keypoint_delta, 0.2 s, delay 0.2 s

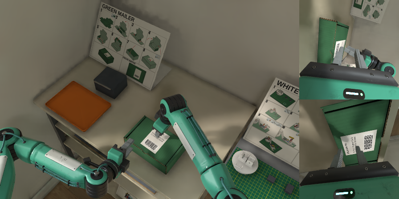R 43 994 625, -17 98 13, -62 -1 -78, 37. L -77 954 534, 45 32 83, 15 -95 28, 32. Base. Camera 1896, 0 78 62, 100 0 0

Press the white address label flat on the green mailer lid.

R518415451509499511493500491 L476438524504502506487549476 B500500500
